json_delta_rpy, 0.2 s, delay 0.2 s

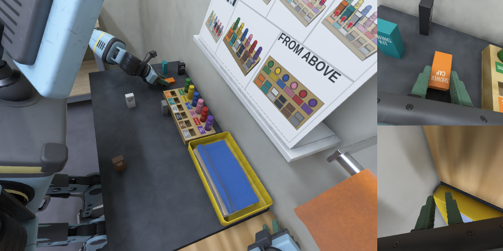R 656 -385 866, 62 49 -61, -71 0 -71, 20. L 568 368 819, 76 6 -65, 10 -99 2, 33. Base. Camera 348 -407 1440, 29 58 -77, 93 -35 9

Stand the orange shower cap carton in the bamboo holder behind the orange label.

{"left": {"position": {"x": -1.1, "y": -0.2, "z": 9.9}, "rotation": {"roll": 0.3, "pitch": 0.0, "yaw": -0.3}, "grip": 0.27}}
